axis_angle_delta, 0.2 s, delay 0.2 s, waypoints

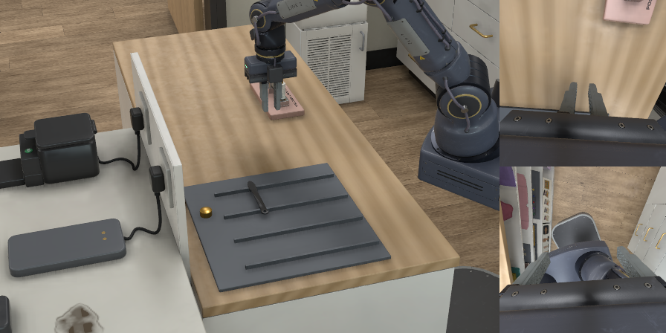R 251 -169 281, 0 0 -100, -31 -95 0, 110. L 449 370 106, 0 0 -100, -54 -84 0, 18. Base. Camera -666 1672 1000, 57 -63 -53, -75 -66 -2

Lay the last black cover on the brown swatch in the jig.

right position: 0.0 0.0 0.0; rotation: -0.12 -0.12 0.98 0.6
left position: -6.1 8.5 -1.2; rotation: 0.45 0.78 -0.42 0.5
base: 0.0 0.0 -0.1
